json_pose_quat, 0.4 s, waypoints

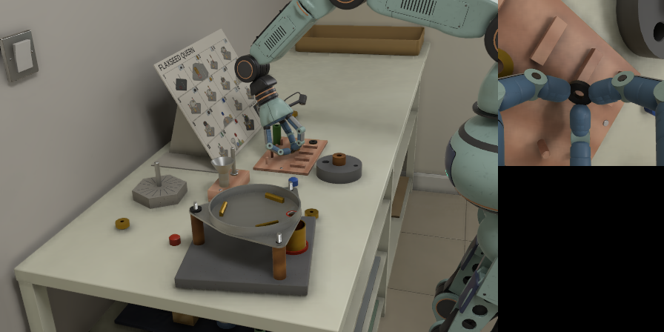R 498 -29 30, -50 18 -85, -10 96 27, 17, tips 0 -19 133, 13 8 132, -13 7 132. Base. Camera 88 1356 647, 33 -85 -41, -94 -34 -5
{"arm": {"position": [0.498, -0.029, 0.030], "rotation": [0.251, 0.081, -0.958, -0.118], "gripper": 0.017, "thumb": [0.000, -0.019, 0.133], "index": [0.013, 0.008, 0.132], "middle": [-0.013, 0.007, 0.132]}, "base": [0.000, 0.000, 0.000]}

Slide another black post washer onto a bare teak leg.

{"arm": {"position": [0.497, -0.029, 0.034], "rotation": [0.251, 0.081, -0.957, -0.118], "gripper": 0.002, "thumb": [0.000, -0.016, 0.131], "index": [0.013, 0.007, 0.132], "middle": [-0.010, 0.005, 0.131]}}
